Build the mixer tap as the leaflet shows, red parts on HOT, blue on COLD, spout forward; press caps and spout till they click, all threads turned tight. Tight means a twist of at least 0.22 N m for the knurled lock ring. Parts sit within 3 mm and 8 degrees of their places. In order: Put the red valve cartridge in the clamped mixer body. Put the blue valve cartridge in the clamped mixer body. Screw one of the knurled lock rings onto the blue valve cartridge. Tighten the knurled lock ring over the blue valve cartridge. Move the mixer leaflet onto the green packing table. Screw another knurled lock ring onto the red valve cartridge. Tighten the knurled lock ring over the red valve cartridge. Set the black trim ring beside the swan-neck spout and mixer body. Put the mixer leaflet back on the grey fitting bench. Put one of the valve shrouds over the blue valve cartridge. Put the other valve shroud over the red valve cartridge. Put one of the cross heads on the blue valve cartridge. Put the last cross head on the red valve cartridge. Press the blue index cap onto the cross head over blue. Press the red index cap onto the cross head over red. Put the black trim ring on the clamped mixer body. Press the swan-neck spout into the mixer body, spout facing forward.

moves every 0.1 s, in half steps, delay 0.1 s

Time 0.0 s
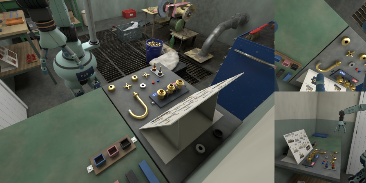C547 R423585370500600501570499572142t500418647i571541647m429541647e396501450

hold
B500501500
B501503499
B502507498
B502511497
B503514497
B504517496
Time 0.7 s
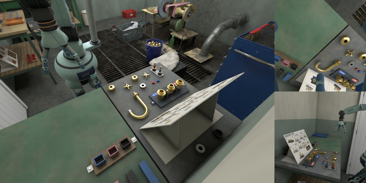C547 R424585371500600501570499572142t500418647i571541647m429541647e398501452

B504519495
B505522494
B506525494
B507529493
B507531493
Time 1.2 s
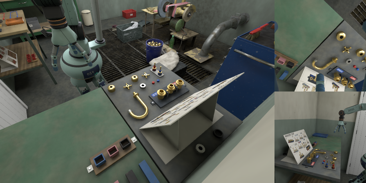C547 R432585377500600501571499570142t500418647i571541647m429541647e408501458

B507532492
B507533491
B508535491
B509537491
B509538491
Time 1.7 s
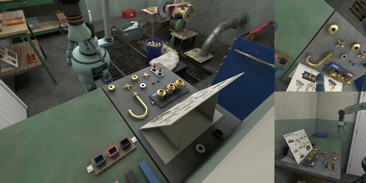C547 R445585386500600501573499568142t500418647i571541647m429541647e423501467

B509538491
B509539490
B509539490
B509538490
B509538491
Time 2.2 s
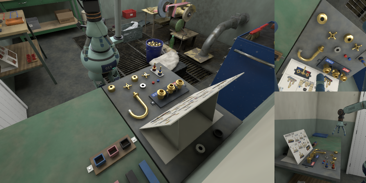C547 R461585395500600501576499565142t500418647i571541647m429541647e441501477

B508537491
B508536491
B508535491
B508533492
B507531492
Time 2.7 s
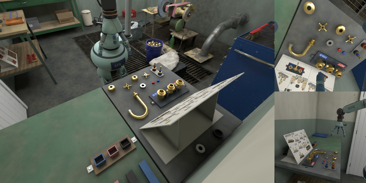C547 R476585404500600501578499563142t500418647i571541647m429541647e459501486

B507529493
B506526493
B505524494
B505521495
B504519496
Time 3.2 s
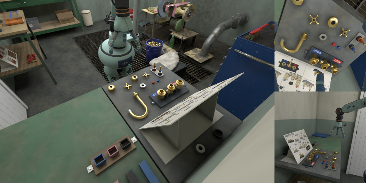C547 R487585410500600501580500560142t500418647i571541647m429541647e473501493

B503515496
B503512497
B502509498
B501505499
hold
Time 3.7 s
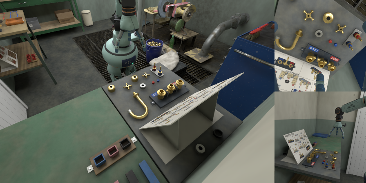C547 R493585413500600501580500559142t500418647i571541647m429541647e480501496

hold
hold
hold
R503502503t500501500i499500500m501500500
R515510513t500512500i490494500m510494500
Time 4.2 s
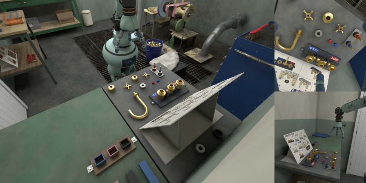C547 R493585413500600501580499559142t500418647i571541647m429541647e481501496

R531518526
R552530543500502500500t500511499i491495499m509495499
R566544556500504500500t500507499i491495499m509495499
R574552563499506498500t500506500i490495500m510495500
R576554563499506498500t500505500i490494500m510494500
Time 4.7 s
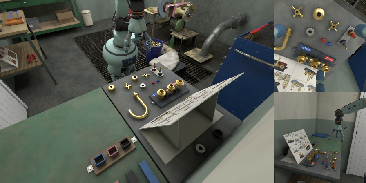C547 R504592422499600501581500558120t500432646i559534647m441534647e481500500

R574560563500506500500t500506500i489494500m511494500
R574566563502506499500t500507500i490494500m510494500
R572572558501506497500t500508500i490494500m510494500
R565574552t500508500i490494500m510494500
R553580545499504498500t500508500i490494500m510494500
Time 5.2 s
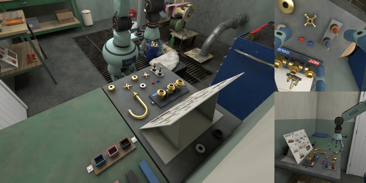C547 R524609439499600500585501553090t500442647i543525647m457525647e483501501

R539584533499504498500t500509500i490494500m510494500
R523570518t500509500i490494500m510494500
R510548507t500512500i490494500m510494500
R501524502t500512500i489494500m511494500
Rt500512500i490494500m510494500
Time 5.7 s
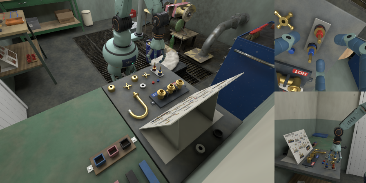C547 R533628447499600500586501552058t500456647i529517647m471517647e491504493

Rt500512500i495497500m505497500
Rt500512500i496498500m504498500
Rt500506500
Rt500504498i491495496m509495496
R499510498t500499500i499499500m501499500
